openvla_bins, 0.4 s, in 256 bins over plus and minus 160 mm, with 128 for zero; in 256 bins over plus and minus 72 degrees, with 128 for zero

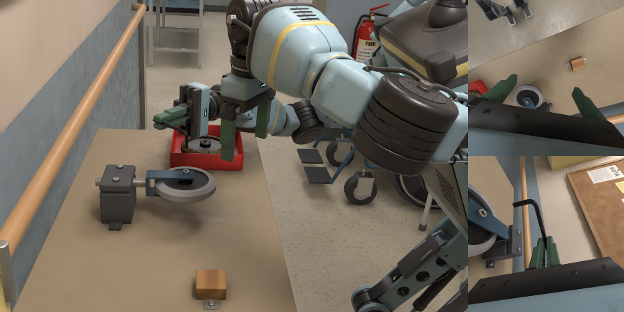R -147 -70 1052, -64 29 -71, 7 -90 -43, 6. L 19 -25 895, -6 90 42, -50 34 -80, 110. Base. Camera 580, 6 -90 -43

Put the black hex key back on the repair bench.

128 128 128 128 128 128 0 128 128 128 128 128 128 255 131 130 128
